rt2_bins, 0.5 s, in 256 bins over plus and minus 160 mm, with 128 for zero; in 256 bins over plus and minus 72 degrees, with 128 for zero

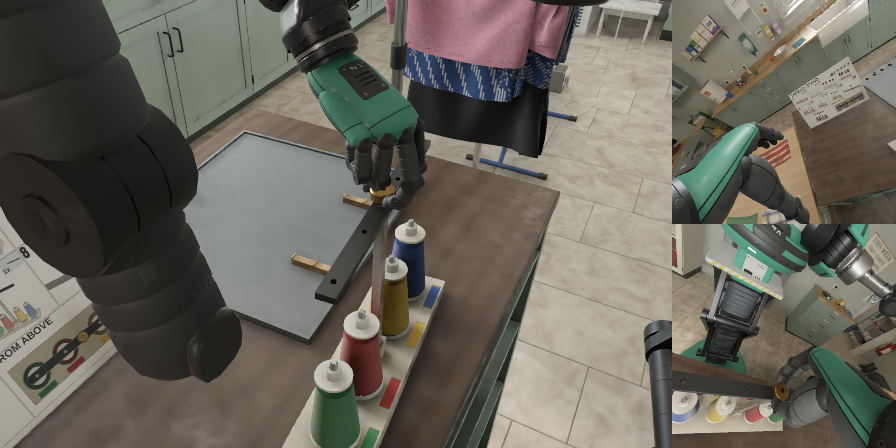R 440 69 280, -2 -1 -100, -90 43 2, 19, tips 15 29 124, 24 63 125, 6 63 125, -10 40 63, -21 39 57. L 416 503 564, 0 1 -100, -100 0 0, 96, tips 15 12 123, 21 -106 124, 4 -106 125, -13 -107 122, -28 -104 102. Base. Camera 316 548 621, 27 -74 -62, -94 -34 -1

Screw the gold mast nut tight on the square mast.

0 127 128 128 128 128 62 246 128 130 128 128 127 127 128 127 128 128 128 125 128 128 126 128 128 128 128 128 128 0 128 128 128 128 128 128 128 128 128 128 128 128 128 128 128 128 128 128
